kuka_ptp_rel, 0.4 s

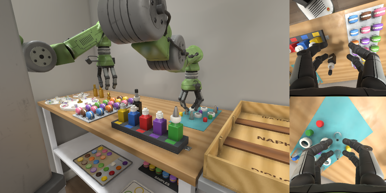R joints 12 4 49 41 141 116 15, 550 -297 918, 0 0 -100, -41 91 0, 24, tips 19 -20 146, 18 20 146, -18 20 146, -18 -20 146. L joints -16 -26 76 67 107 163 -3, 434 99 1045, 0 0 -100, 58 81 0, 52, tips 19 34 146, 18 -34 146, -18 -34 146, -18 34 146. Torso joints 832. Base. Camera -197 -318 1170, 91 32 -25, 32 -95 -4

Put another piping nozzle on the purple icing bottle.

R: PTP_REL {A1 -0.12, A2 1.03, A3 -2.93, A4 -0.33, A5 1.71, A6 -3.24, A7 1.83}
R: GRIP(12.0)
R: SET_thumb({thumb_x 0.0, thumb_y 5.4, thumb_z 0.0})
R: SET_index({index_x 0.0, index_y -5.9, index_z 0.0})
R: SET_middle({middle_x 0.0, middle_y -4.9, middle_z 0.0})
R: SET_ring({ring_x 0.0, ring_y 6.2, ring_z 0.0})
L: PTP_REL {A1 0.01, A2 -0.02, A3 -0.02, A4 0.05, A5 0.02, A6 -0.02, A7 0.01}
L: GRIP(53.4)
